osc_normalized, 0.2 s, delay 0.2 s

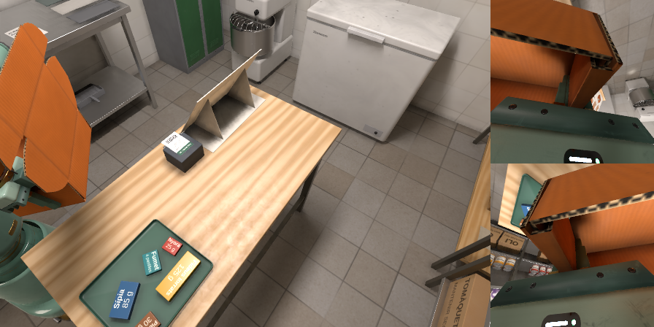R 576 -146 324, 37 2 -93, -14 99 -4, 13. L 541 104 329, 38 10 -92, -14 99 5, 13. Base. Camera 1004 -512 911, 7 58 -81, 99 -12 0

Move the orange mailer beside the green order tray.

[0.000, 0.000, 0.000, 0.000, 0.000, 0.000, 0.85, 0.000, 0.000, 0.000, 0.000, 0.000, 0.000, 0.84, -0.086, -0.278, 0.119]
